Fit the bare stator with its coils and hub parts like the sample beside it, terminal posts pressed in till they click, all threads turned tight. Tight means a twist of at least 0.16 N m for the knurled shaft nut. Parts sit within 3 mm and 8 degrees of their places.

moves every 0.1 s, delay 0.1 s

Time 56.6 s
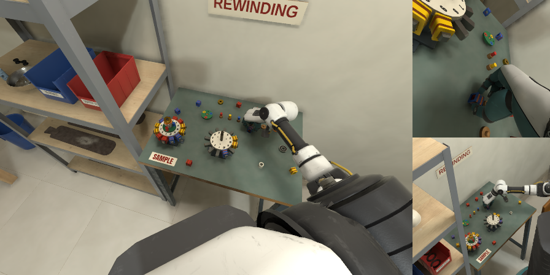C556 R551678382510599514418500557010t515530625i515565625m507544574r490540566l479539559e576616285 E475555

R499501500500499500500t500504500i501495500
Rt500503499i500497499
Rt501509497i501491497m500500499r500501498l500500499
Rt501515495i502485495m500500497r500500497l501500497
R499496499t502517494i503484494
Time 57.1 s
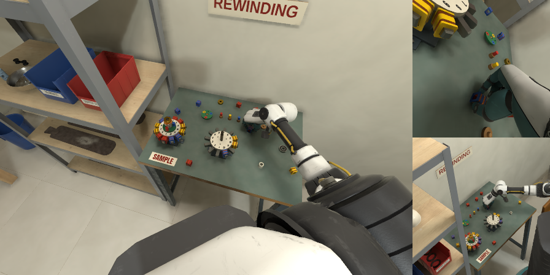C556 R551678382510599514418500557007t515531624i515563625m507544573r490540565l479539558e576616285 E475555

R500490496500499500500i503484495m500500497r500500497
R504478482500489500500m500500497r500500497l501501497
R506469465500477500500m500500497
R503472455500469500500m500500497r500500497
R497479452500466500500t501515495m500500497r500500497l500500498
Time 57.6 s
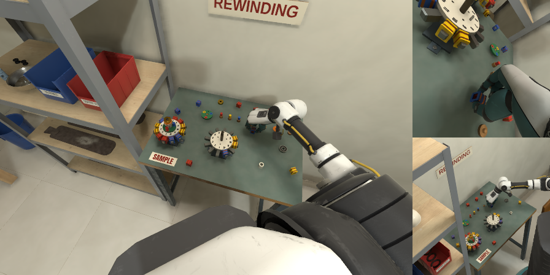C556 R552669373507598516407500538006t515532624i516563625m507544568r491540561l480540554e587610282 E475555

R491486454499465500500
R486489458499465500500i502483494m500500497r499501498l500500498
R481492461499465500500
R477494462499465500500
R471495465499465501500t502515495m500501498r500501499l500501499
